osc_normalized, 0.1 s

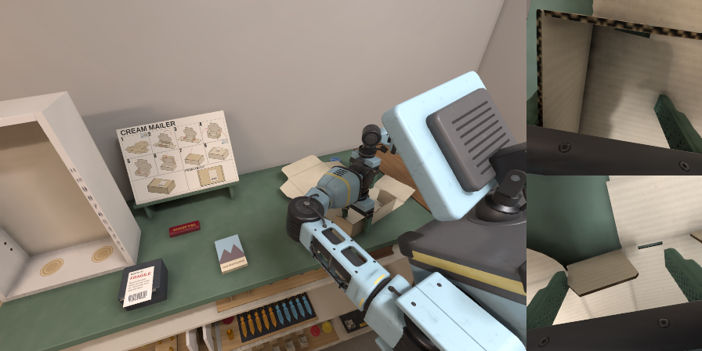R 626 -183 64, 1 8 -100, -100 -7 -1, 105. L 480 -20 19, -9 1 -100, 99 6 -8, 94. Base. Camera 8 561 753, 74 -34 -58, -47 -88 -8

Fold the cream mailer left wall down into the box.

[-0.049, -0.001, 0.045, 0.004, 0.011, -0.001, -0.89, 0.000, 0.000, 0.000, 0.000, 0.000, 0.000, -0.74, 0.000, 0.000, 0.000]
